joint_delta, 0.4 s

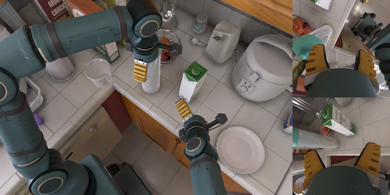R joints 4 24 25 120 14 0 -7, 555 20 1180, 54 58 -61, 23 -80 -55, 87. L joints -2 14 13 87 -23 85 -45, 507 201 1319, 0 0 -100, -88 -47 0, 69. Torso joints 185. Camera 310 -79 1845, 22 34 -91, 77 -63 -5

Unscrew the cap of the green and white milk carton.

R459627506531511189482500 L494574524434477502359495
